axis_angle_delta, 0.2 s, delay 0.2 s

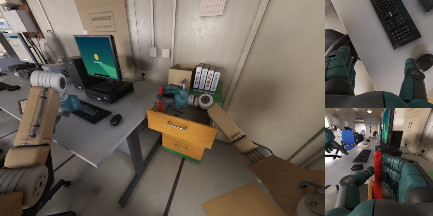R 727 -246 198, 74 66 -10, 66 -75 2, 16, tips 0 -25 179, 43 17 183, 14 17 183, -14 17 183, -43 17 183. L 750 272 141, 42 19 -89, 30 -95 -7, 156, tips 0 97 180, 43 -93 183, 14 -93 183, -14 -93 183, -43 -93 183. Head -20 33. Camera 139 -33 515, 78 -29 -55, -34 -94 0

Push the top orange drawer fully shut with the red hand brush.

right position: -2.8 2.8 0.1; rotation: 0.72 0.57 0.41 1.2; gripper: 0.1; thumb: 0.0 2.2 -0.8; index: 0.0 -1.0 -0.3; middle: 0.0 -1.1 -0.4; ring: 0.0 -1.1 -0.4; little: 0.0 -1.1 -0.4
left position: 0.0 -0.1 0.0; rotation: -0.87 -0.39 -0.31 0.1
